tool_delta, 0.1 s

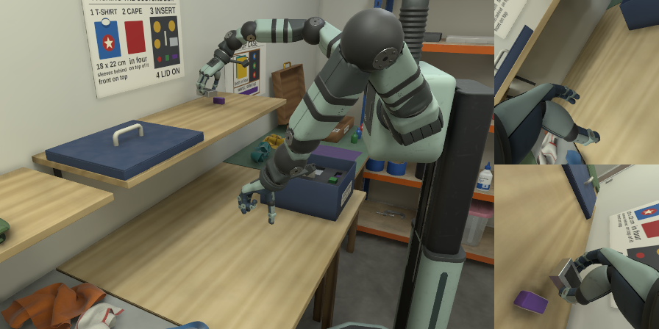R -146 291 1409, -22 95 22, -70 0 -71, 39, tips 13 13 104, 20 65 105, 6 65 105, -9 36 47. L 25 472 811, 0 100 0, 75 0 -67, 66, tips 13 1 105, 20 -78 105, 5 -79 105, -8 -34 55. Base. Camera 693, 0 39 92, 100 0 0

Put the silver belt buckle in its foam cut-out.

R516500493503500510485t501514498i499492499m500493498r500500501 L500500500500500500501t500500500i500500500m500500500r500500500 B500500500
